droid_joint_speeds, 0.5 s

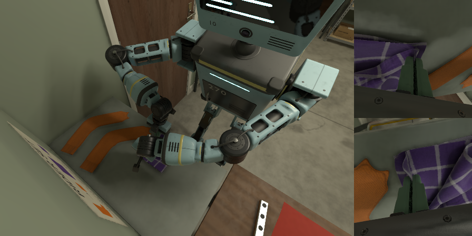R joints 109 49 -109 132 -118 79 -97, 381 -210 842, 16 -8 -98, -6 99 -9, 2. L joints 102 -15 -97 48 -79 64 61, 494 -200 845, -13 -37 -92, 6 -93 37, 2. Torso joints 430. Base. Camera 694 129 1617, -48 -34 -81, -59 81 2

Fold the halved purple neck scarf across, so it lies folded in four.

[-0.04, 0.03, -0.04, -0.03, -0.06, -0.05, -0.03, 0.84, -0.11, -0.08, 0.11, -0.15, -0.15, 0.05, -0.06, 0.83, 0.002, 0.000, 0.000, 0.000]
